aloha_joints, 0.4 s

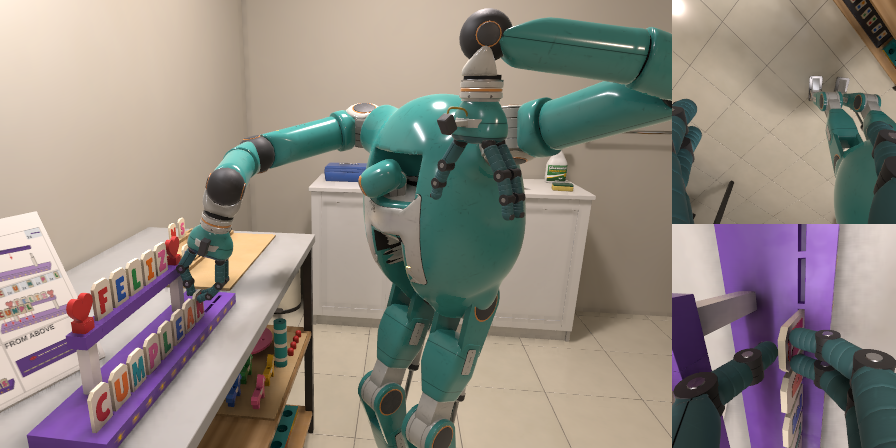R joints 85 26 -70 70 61 -92 -79, 575 -77 87, 22 -23 -95, -71 63 -32, 9, tips 0 -13 146, 12 12 146, -12 12 146. L joints 112 112 -78 131 -60 98 -45, 272 354 325, 0 0 -100, 0 -100 0, 126, tips 0 75 145, 12 -74 147, -12 -74 147. Torso joints 481. Base. Camera 849 827 488, -54 -80 -27, -83 56 0
[1.950, 1.947, -1.354, 2.279, -1.055, 1.717, -0.788, 1.00, 0.000, 0.075, 0.145, 0.012, -0.074, 0.147, -0.012, -0.074, 0.147, 1.476, 0.455, -1.218, 1.217, 1.070, -1.606, -1.374, 0.07, 0.000, -0.013, 0.146, 0.012, 0.012, 0.146, -0.012, 0.012, 0.146, 0.481, 0.000, 0.000, 0.000]

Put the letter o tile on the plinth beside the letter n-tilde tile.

[1.949, 1.948, -1.354, 2.279, -1.055, 1.717, -0.788, 1.00, 0.000, 0.075, 0.145, 0.012, -0.074, 0.147, -0.012, -0.074, 0.147, 1.522, 0.476, -1.185, 1.259, 1.105, -1.672, -1.364, 0.18, 0.000, -0.020, 0.145, 0.012, 0.019, 0.147, -0.012, 0.019, 0.147, 0.481, 0.000, 0.000, 0.000]
